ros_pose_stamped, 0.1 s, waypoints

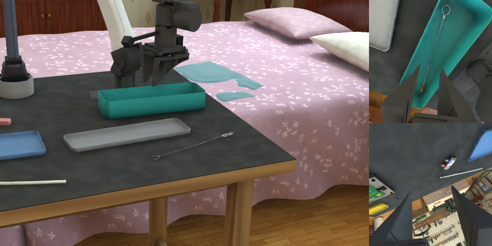R 329 -358 133, 52 36 -77, -22 93 28, 75. L 203 336 84, 2 -4 -100, -93 -36 -1, 38. Camera 1692 -44 600, -88 28 -38, 29 96 4
right_pose: {position: {x: 0.3285, y: -0.3583, z: 0.1331}, orientation: {x: -0.066, y: 0.939, z: 0.172, w: 0.290}}
right_gripper: {position: 0.0750}
left_pose: {position: {x: 0.2030, y: 0.3358, z: 0.0845}, orientation: {x: 0.825, y: -0.565, z: 0.020, w: 0.010}}
left_gripper: {position: 0.0380}

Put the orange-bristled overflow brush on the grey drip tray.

left_pose: {position: {x: 0.2022, y: 0.3361, z: 0.0820}, orientation: {x: 0.825, y: -0.565, z: 0.020, w: 0.010}}
left_gripper: {position: 0.0325}
